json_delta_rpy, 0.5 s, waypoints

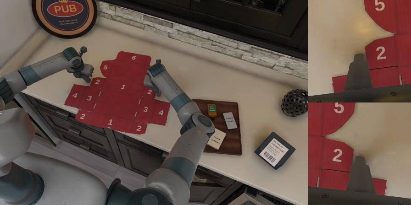R 738 -97 14, 21 1 -98, 4 -100 0, 0. L 723 305 14, 21 1 -98, 4 -100 0, 0. Base. Camera 14 -276 1151, 50 14 -85, 26 -96 -1

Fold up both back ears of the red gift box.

{"right": {"position": {"x": 0.1, "y": 13.0, "z": -0.2}, "rotation": {"roll": -1.6, "pitch": 0.0, "yaw": -0.5}}, "left": {"position": {"x": 1.2, "y": -13.4, "z": 0.6}, "rotation": {"roll": 1.6, "pitch": 0.2, "yaw": 0.5}}, "base": {"forward": -0.4, "left": -0.2, "turn_left": 0.0}}
